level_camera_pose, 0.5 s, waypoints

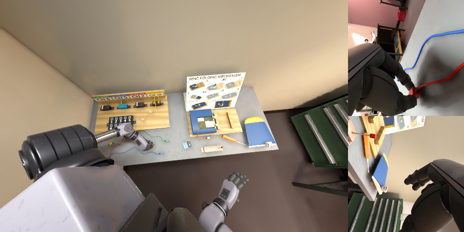R 317 668 -120, 86 51 -3, 14 -17 97, 96, tips 15 -12 123, 26 105 124, 5 106 125, -16 106 122, -40 102 103. L -161 852 111, 64 76 13, -31 9 95, 1, tips 15 -35 125, 21 -57 126, 5 -45 63, -12 -43 56, -28 -40 52. Base. Head 46 69. Camera 873, 0 93 36, 100 0 0
R579667220586551497514483597096t500500500i500500500m500500500r500500500l500500500 L460713278564576513469509595001t500500500i500500500m500500500r500500500l500500500 B500500500 E500500

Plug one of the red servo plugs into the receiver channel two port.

L460713278563576513469509595000t502492498i499507497m500500499
